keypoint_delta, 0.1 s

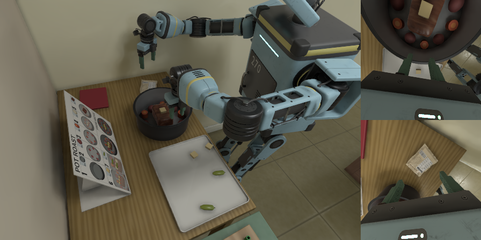R -125 631 1016, 0 100 0, 48 0 88, 92. L 39 660 661, -2 100 1, 87 1 50, 41. Base. Camera 808, 6 72 69, 100 -8 0

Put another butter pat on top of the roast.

R500499500 L538508449496500509499500503 B500500500
